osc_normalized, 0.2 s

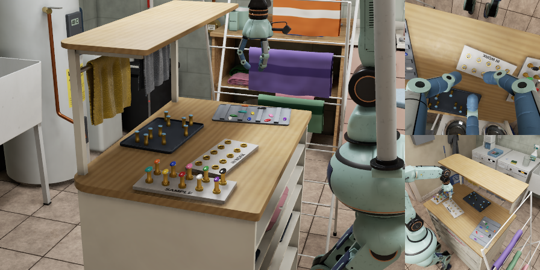R 330 -17 1153, -1 -1 -100, 32 95 -1, 38, tips 0 -27 146, 23 14 147, -23 13 147. Base. Camera -60 1735 1600, 29 -89 -36, -95 -31 0

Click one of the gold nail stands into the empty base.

[0.000, 0.000, -0.012, 0.000, 0.000, 0.000, 0.46, 0.000, 0.000, 0.000, 0.000, 0.000, 0.000, 0.000, 0.000, 0.000, 0.002, 0.000, 0.000]
